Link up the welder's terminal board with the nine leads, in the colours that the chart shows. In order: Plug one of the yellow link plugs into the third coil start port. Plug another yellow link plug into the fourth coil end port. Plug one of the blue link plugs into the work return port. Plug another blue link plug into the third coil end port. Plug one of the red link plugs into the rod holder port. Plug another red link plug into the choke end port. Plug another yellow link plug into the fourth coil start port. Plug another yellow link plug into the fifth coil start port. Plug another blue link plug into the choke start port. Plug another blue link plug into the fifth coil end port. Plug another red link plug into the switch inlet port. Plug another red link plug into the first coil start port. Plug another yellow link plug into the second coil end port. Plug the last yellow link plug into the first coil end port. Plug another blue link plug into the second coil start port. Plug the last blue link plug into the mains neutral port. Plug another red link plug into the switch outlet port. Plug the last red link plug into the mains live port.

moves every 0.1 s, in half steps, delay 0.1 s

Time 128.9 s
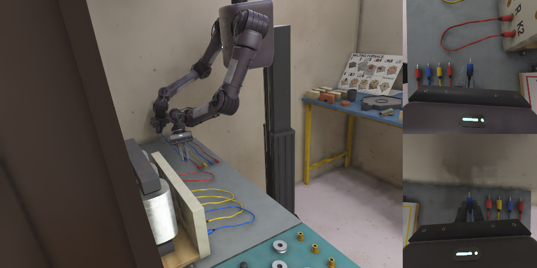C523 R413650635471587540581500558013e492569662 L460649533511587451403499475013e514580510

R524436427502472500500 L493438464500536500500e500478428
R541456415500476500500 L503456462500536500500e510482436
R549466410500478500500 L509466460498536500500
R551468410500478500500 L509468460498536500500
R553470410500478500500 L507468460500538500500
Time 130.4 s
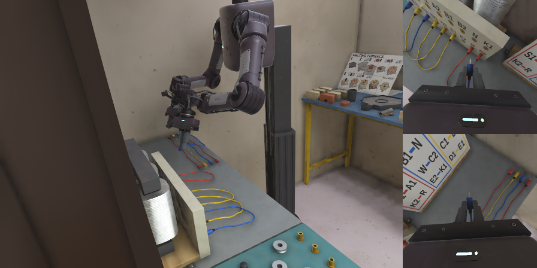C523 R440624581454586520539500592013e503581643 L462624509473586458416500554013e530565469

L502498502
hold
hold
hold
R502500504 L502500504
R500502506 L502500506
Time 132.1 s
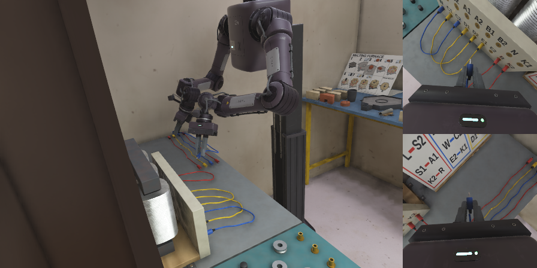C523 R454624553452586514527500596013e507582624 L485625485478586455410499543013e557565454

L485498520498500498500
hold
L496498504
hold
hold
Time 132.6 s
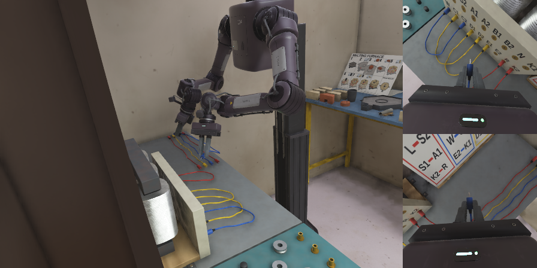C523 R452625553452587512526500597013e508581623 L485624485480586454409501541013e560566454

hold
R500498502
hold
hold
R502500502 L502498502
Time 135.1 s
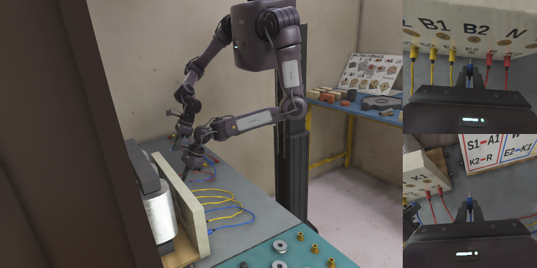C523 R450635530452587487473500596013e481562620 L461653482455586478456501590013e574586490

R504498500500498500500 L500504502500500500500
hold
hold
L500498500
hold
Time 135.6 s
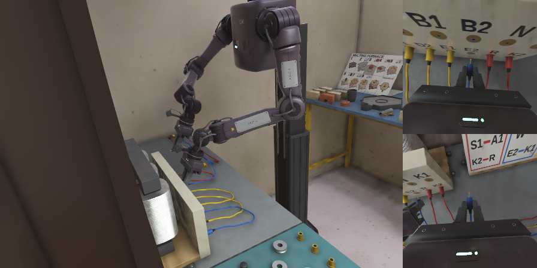C523 R451635529452587485471500596013e481562620 L460655482455586478456500590013e573586491

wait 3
R502498500
L502498498
R502498500
hold
hold
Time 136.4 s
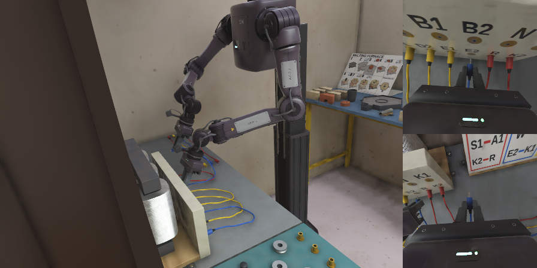C523 R451635529452587485471500596013e481562619 L460655482455586478456500590013e573586490

hold
L498498498500502500500
L492498496500504500500
L488496494
L488498494
L488498494
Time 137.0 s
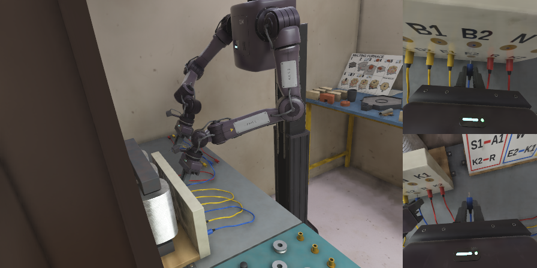C523 R451635529452587485471500596013e481562619 L458655481455586479458500591013e571586490

L486498494
L480496489
L472494487
L474494487
L476494487
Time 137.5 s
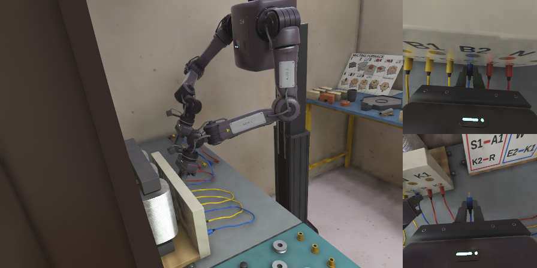C523 R451635529452587485471500596013e481562619 L455655479456587479458501591013e567586491

L480494489
L482494491
R498500498 L494496496
L506500502
L508500502500500504500
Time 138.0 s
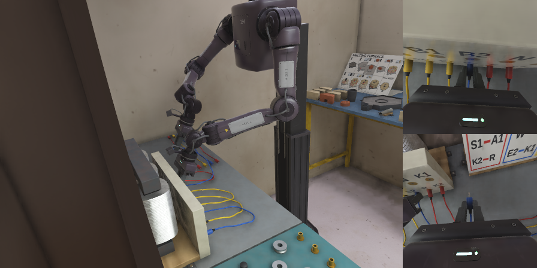C523 R451635529452587485471500596013e481562619 L454655479456587479458501591013e566586491

hold
hold
hold
hold
L506500504500500500510
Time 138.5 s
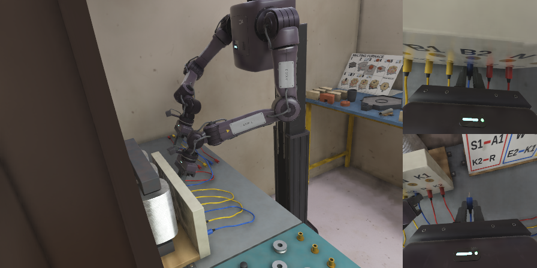C523 R450635529452587485471500596013e481562619 L454655479454586479458500591013e568586491

L506500504500500500509
hold
L506498502
R502498500 L504494502
R502496488500498500500 L512478506
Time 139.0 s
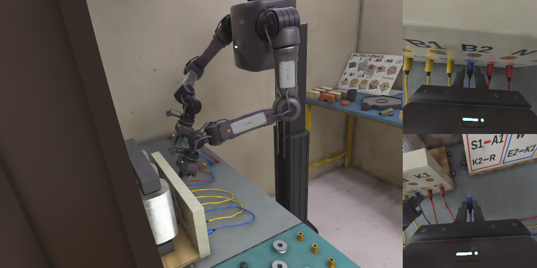C523 R451635529452587485471500596013e481562619 L455655479454586479458500591022e569586491

R503492474500494500500 L526460507
R505488458500492500500 L544444497500498498500
R506486448500492500500 L559432480500494498500
R508484442500490500500e494492450 L565436456500492500500
R506484442500490500500e494488448 L566446436500490500500
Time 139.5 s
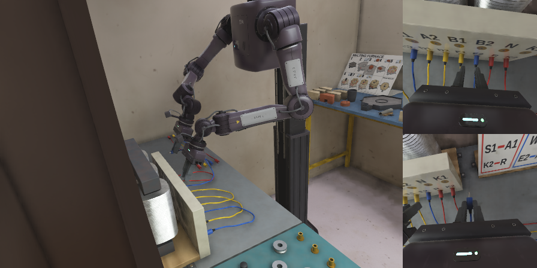C523 R451632519453587483465500594013e481563612 L466641477455587478456500590022e579585490

R500494442500490500500 L566450428500488500500
R496506446498492500500 L564450430500488500500
R493518464498494500500 L556456440498490500500
R489524480 L547464453498492500500
R492522494 L533474467500494500500
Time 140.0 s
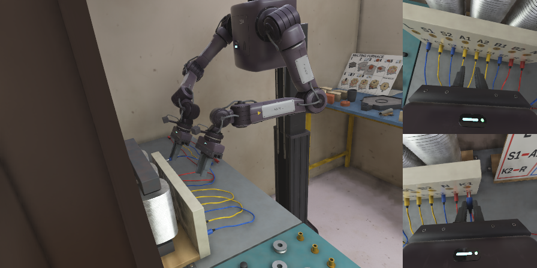C523 R450634505455587479458500591013e481560599 L483628458457587474447500585022e593583497

R496514500 L521484479500496500500
R498508502 L512492490
L506496498
R502500502 L502496500
hold
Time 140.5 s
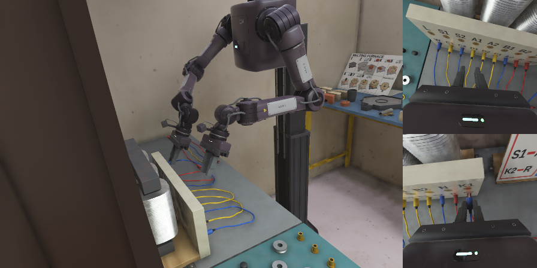C523 R449638504455587479458501591013e481560597 L487626454458587473445500584022e593584503

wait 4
L502498504
hold
hold
hold
R498498500500498502500
R494496496
R492496496
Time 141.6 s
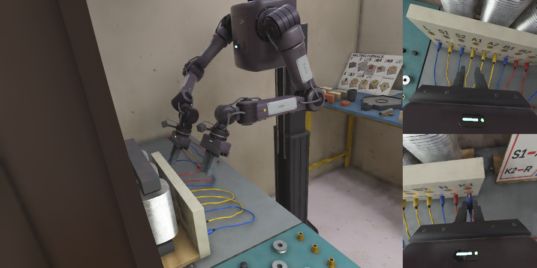C523 R449638504455586479457500590013e481560597 L487625454458587473445500583022e593584503

R490498496
R488498496
R486496494
R476496493
R468494489
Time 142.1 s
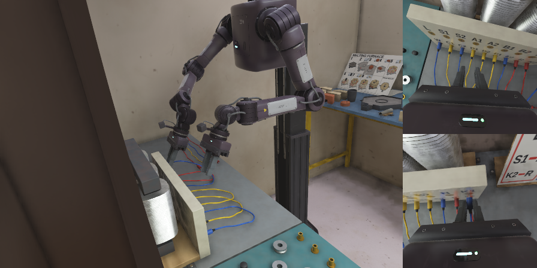C523 R446637502455587478457500590013e481559595 L487625454458587473445500583022e593584503

R472494491
R474494493
R476494493
R478494495e494490492
R490496500e492494502 L496502500
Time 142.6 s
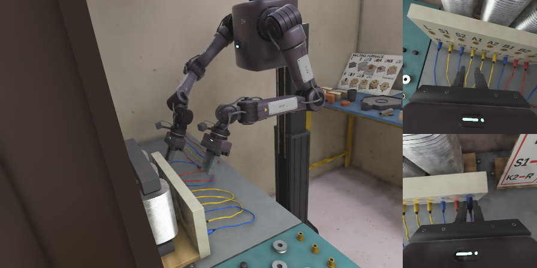C523 R444637501456588479456500590013e482558592 L487625454458586473445500583022e593584503

R502500506
R504500506
R504500506500500502500
hold
hold
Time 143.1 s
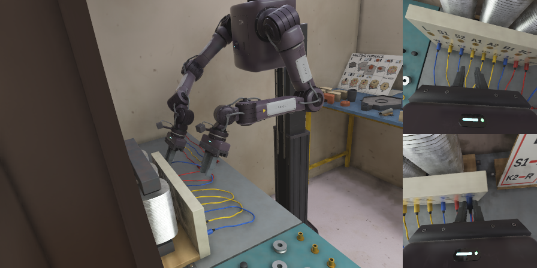C523 R444637501455586478457500590013e480558593 L486626454458587473445500583022e593584503

R504498506500500500510
R504498506500500500509
hold
hold
hold
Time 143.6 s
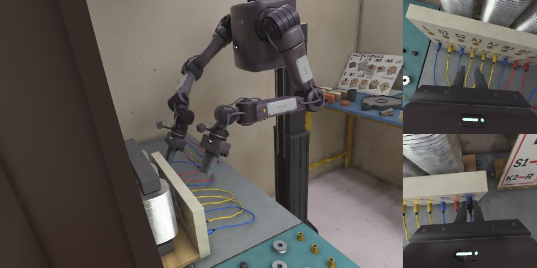C523 R444638501454586478457500590019e480558594 L486626454458587473445500583022e593584503

R502498502
R502496502 L500498504
R512480506 L496500514500496500500
R523462517500502500500 L491502530500492500500
R521452543500510500500 L488504548500488500500
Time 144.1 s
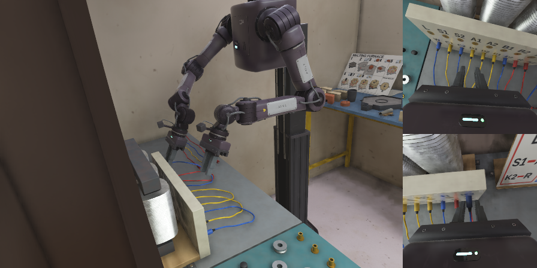C523 R446636502454586478457500590022e480558595 L486626455458587472444499583022e594583502

R514452568500520500500 L484506563500484500500
R495466582500530500500e509520544 L482506569498484500500
R477486589500536500500e513520542 L482508569500484500500
R471494591500538500500e519524541 L482510569500482500500
R473496595502538500500e523526537 L482510571500482500500
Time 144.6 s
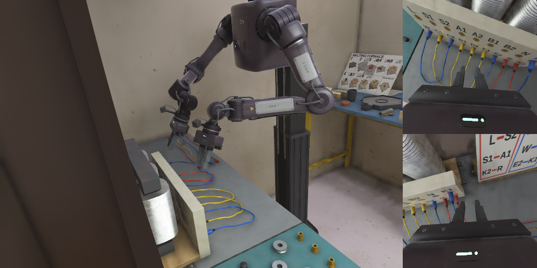C523 R446626519451586488477500597022e482563608 L481627471463586466433500574022e591578477

R473494595502538500500e527528533 L484508571500484498500
R475494595500538500500e531528531 L484508573502484498500
R477494593500538500500 L484508573502484500500
R477494593500538500500 L484508573500484500500
R477494593500538500500 L484508571500484500500
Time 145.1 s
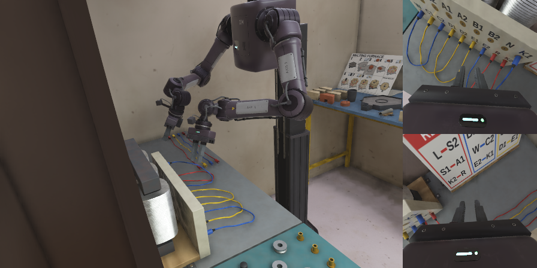C523 R438625544450587506513500599022e490571618 L476630489469587461421500561022e566575464

R477494591502538500500 L482506569500484500500
R480494579502534502500 L486506562500486500500
R486494564500526502500 L490504552502488500500
R489494544500518500500 L495504536502492500500
R495496526502512500500 L499502522500496500500
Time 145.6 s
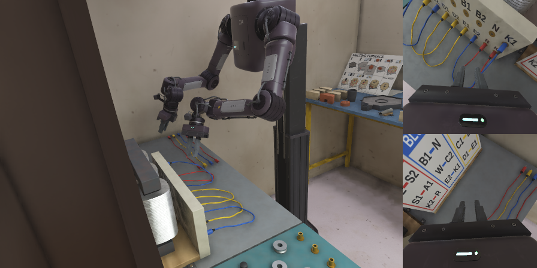C523 R432623567455587522544501590022e501578623 L471633506475586456413500549022e546575470

R500496510
L500500502502500500500
L502500500
hold
hold
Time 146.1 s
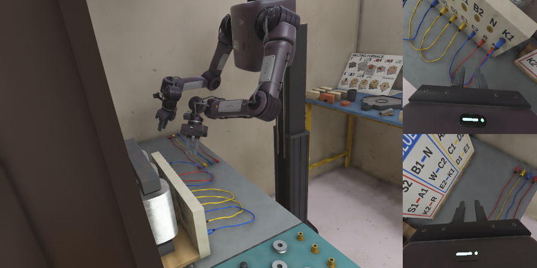C523 R431623571456586525549500587022e502579623 L471633509477587456412500547022e545575473

hold
L502498498
R502498498
hold
hold
hold
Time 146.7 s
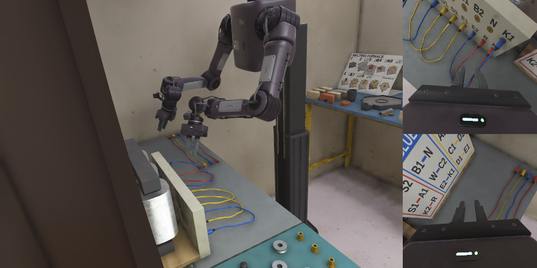C523 R431623571456586525549500587022e502579623 L471633509476587456412500547022e545575472

B501496496
B503485483
B506472467
B508463457
B508463458
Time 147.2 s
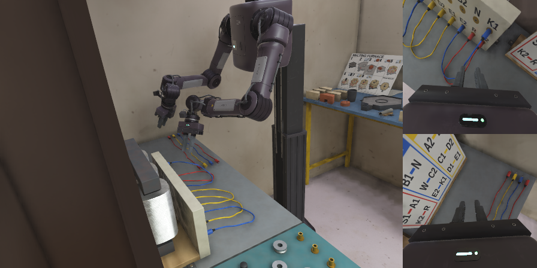C523 R428623586458586528554499584022e502579632 L463633522473587458415499553022e537575479

B506473470
B502488487
hold
hold
L504500490
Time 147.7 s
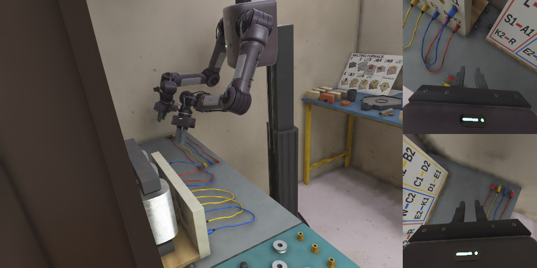C523 R426623607460586530560500580022e503579648 L456633540470587460419500559022e524575493

hold
R495504518498502500500
R498502512
hold
hold
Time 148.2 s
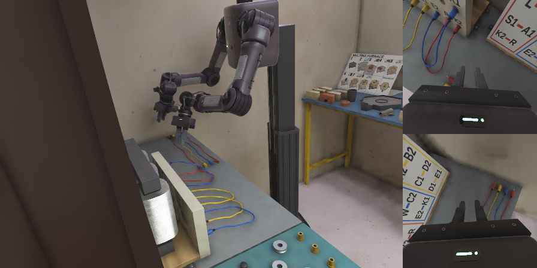C523 R425623607460587530561500579022e503579648 L455633541471587460419500559022e524575493

hold
R502502510500502500500 L508508498500492500500
R501510528500504500500 L514518502500484500500
R501516544500506500500 L518526505500476500500
R504522554500508500500 L524534505500468500500
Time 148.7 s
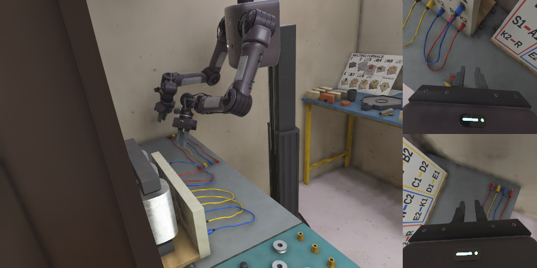C523 R425625610461586532563500578022e503578650 L457636539474587458415500552022e524576494

R506526556500512500500 L528536503500464500500
R506528554500512500500 L528536499500464500500
R504530550500512500500 L526534499500464500500
R504534548500514500500 L526532501500464500500
R503540546500516500500 L524530503500464500500
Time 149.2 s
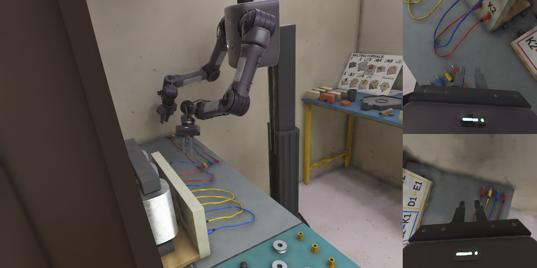C523 R426633625465586536571500570022e504575662 L464646540490587451402500520022e523579503

R503542544500518500500 L524528501500464500500
R505544538500518500500 L524526501500464500500
R507548534500518502500 L524524501500462500500
R505550530500520502500 L522522501500462500500
R505550526500520500500 L520522501500464502500
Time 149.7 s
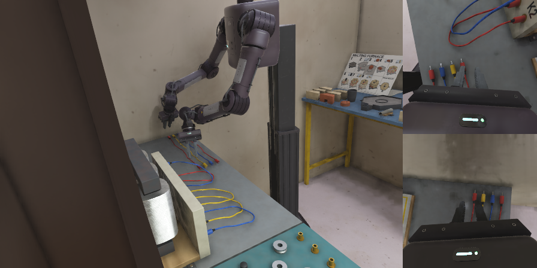C523 R427647637471586542582500557022e503571668 L470654541508586450401500484022e524581512

R505544518500518500500 L518518501502470500500
R504536512500516500500 L514514502502474500500
R504526508498512500500 L510508502500480500500
R504516504500506502500 L508504500500488500500
R504508502500504502500 L506502500500494502500
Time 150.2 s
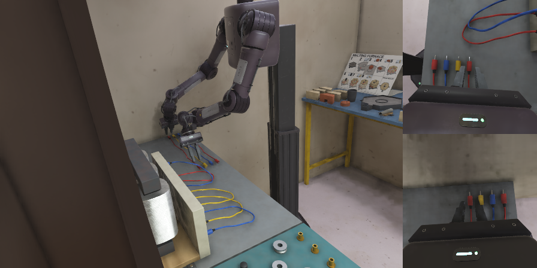C523 R427657641478586545590500544022e501572665 L474658542521587455409500460022e525583519

R502502500 L506502498500496500500
L502500498500498500500
hold
R502498498
hold
R502500500
R500508502 L504508494
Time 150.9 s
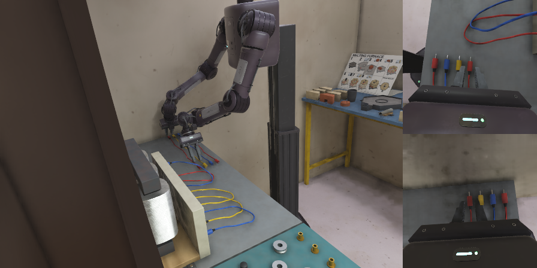C523 R427659642478586545590500543022e501572664 L474659542521587455410500457022e526583520

R498520506 L504520488
R498528506 L504526488
R498528506500500498500 L504528490500502500500
R498520504 L506522492
R500514502 L504514496
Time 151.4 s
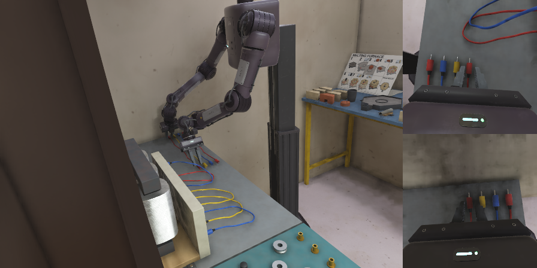C523 R426665643479587545591500543022e499571662 L474665540522587455409500458022e528584524

R502508500 L502508498
hold
R504502500
hold
hold
R504502500500500500478 L502500498500500500478
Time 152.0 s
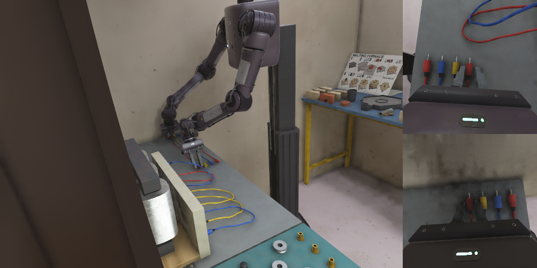C523 R426667644479587545591500542022e498571661 L474667539521587455409500458022e528584525

hold
hold
hold
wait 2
R500494498500498500500 L498490496500502500500
R494478494500494500500 L490470494500508500500
